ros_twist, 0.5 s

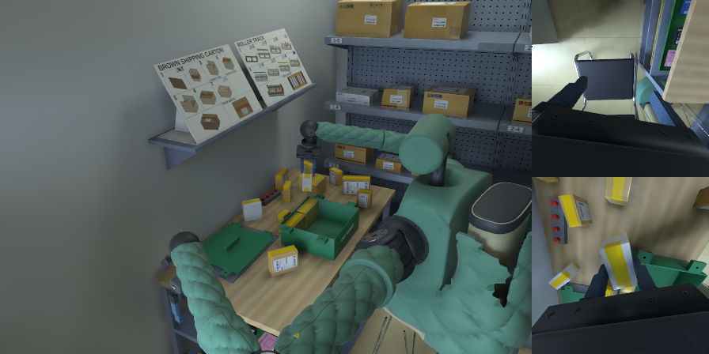R 787 -309 225, 6 0 -100, -81 -58 -5, 43. L 473 605 223, 0 0 -100, 0 -100 0, 110. Base. Camera -370 1120 1103, 64 -63 -44, -72 -69 -5

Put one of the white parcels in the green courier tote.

right_twist: {linear: {x: -0.199, y: 0.083, z: -0.011}, angular: {x: 0.10, y: -0.14, z: -0.60}}
right_gripper: {position: 0.031}
left_twist: {linear: {x: 0.000, y: 0.000, z: 0.000}, angular: {x: 0.00, y: 0.00, z: 0.00}}
left_gripper: {position: 0.110}
cmd_vel: {linear: {x: 0.000, y: 0.000}, angular: {z: 0.000}}
